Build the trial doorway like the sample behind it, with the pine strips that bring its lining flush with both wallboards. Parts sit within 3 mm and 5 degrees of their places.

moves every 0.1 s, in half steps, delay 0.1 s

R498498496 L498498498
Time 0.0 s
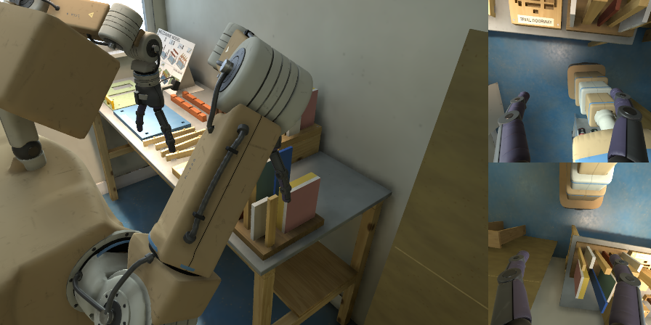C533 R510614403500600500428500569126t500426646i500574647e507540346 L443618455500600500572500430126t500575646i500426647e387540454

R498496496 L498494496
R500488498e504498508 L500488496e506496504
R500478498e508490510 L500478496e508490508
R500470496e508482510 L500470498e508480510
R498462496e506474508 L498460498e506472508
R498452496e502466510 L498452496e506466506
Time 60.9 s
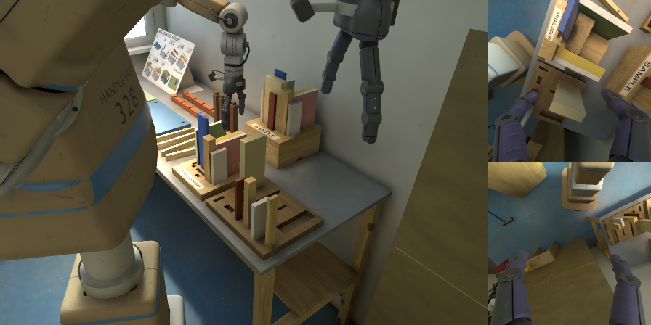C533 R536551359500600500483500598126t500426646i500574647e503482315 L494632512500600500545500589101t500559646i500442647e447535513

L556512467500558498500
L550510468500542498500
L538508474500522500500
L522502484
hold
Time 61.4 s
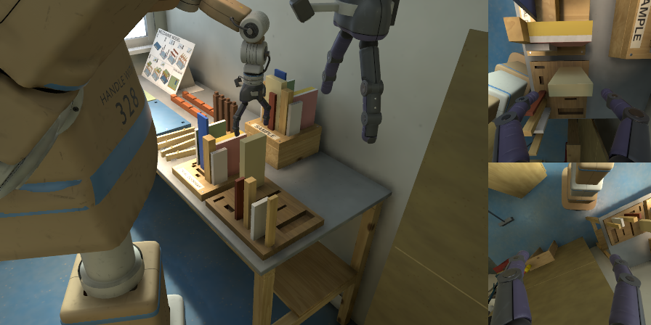C533 R536551359500600500483500598126t500426646i500574647e503482315 L508636505499600500578501563101t500559646i500442647e462537507

L498496496500500498500
L496496498
hold
hold
hold
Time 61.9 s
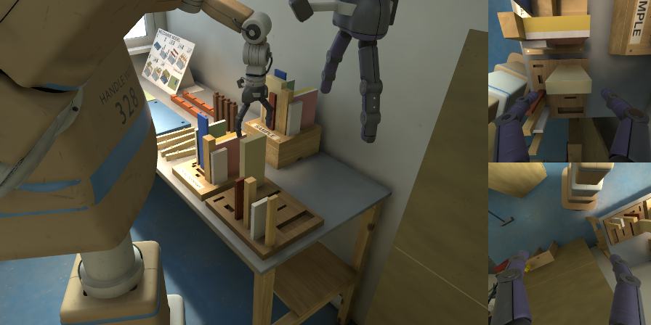C533 R536551359500600500483500598126t500426646i500574647e503482315 L509636504500600500578500562101t500559646i500442647e463537506

L496510496t500499500i500501500
L496524496
L496534498
L496536498t500495500i500505500
L496530498i500505500
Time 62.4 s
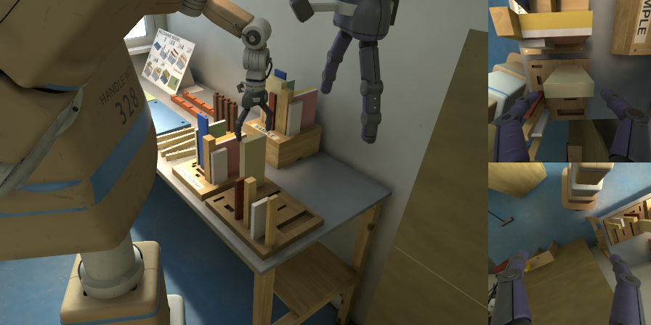C533 R536551359500600500483500598126t500426646i500574647e503482315 L509641504500600500578500563100t500558646i500442646e464539505

L498520496i500505500
L498506496t500498500i500505500
Li500505500
Lt500498500i500501500
Lt500497500
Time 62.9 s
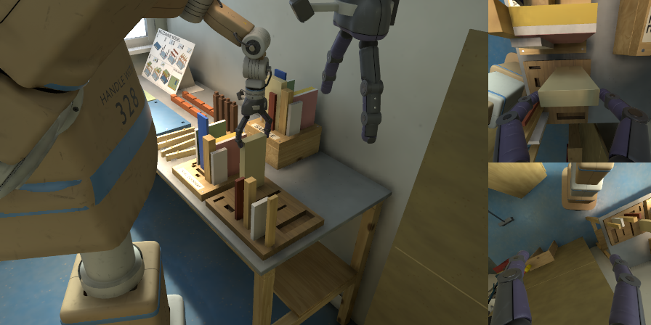C533 R536551359500600500483500598126t500426646i500574647e503482315 L508646504500600500578500563089t500553646i500448646e465542504

Lt500496500
Lt500496500
Lt500501500i500503500
L498494498t500489500i500522499
L496476498t500475498i500540494
L496458498t500465494i500551488
L498452496t500464494i500548488
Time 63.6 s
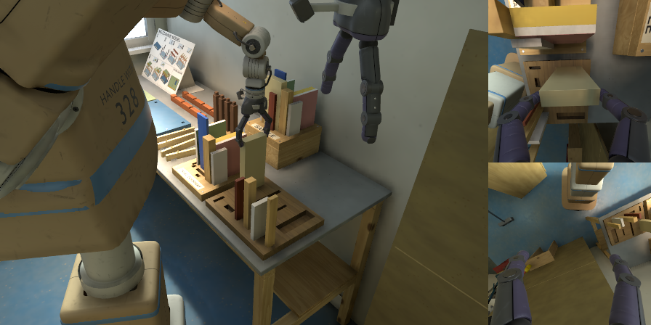C533 R536551359500600500483500598126t500426646i500574647e503482315 L508645504500600500578500563083t500551646i500451646e464542505

L498456496t500462493i500550487e500474502
L498470496t500463493
hold
hold
hold
